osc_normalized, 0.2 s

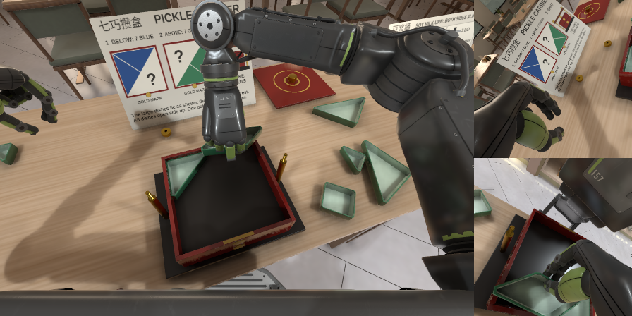R 371 9 141, 14 1 -99, -98 -11 -14, 0, tips 15 39 124, 24 53 126, 5 53 125, -10 43 56, -22 42 51. L 370 370 219, -1 -1 -100, -93 37 0, 18, tips 15 -30 124, 24 -63 125, 7 -64 125, -10 -40 66, -22 -40 59. Base. Head 0 55. Camera 94 3 498, 57 0 -82, 0 -100 0

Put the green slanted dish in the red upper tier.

[-0.027, 0.066, -0.037, 0.001, 0.002, 0.216, 0.99, 0.000, 0.000, 0.000, 0.000, 0.000, 0.000, 0.000, 0.000, 0.000, 0.000, 0.000, 0.000, 0.000, 0.000, 0.000, 0.000, 0.000, 0.000, 0.000, 0.000, 0.000, 0.62, 0.000, 0.000, 0.000, 0.000, 0.000, 0.000, 0.000, 0.000, 0.000, 0.000, 0.000, 0.000, 0.000, 0.000, 0.000, 0.000, 0.000, 0.000, 0.000, 0.000]
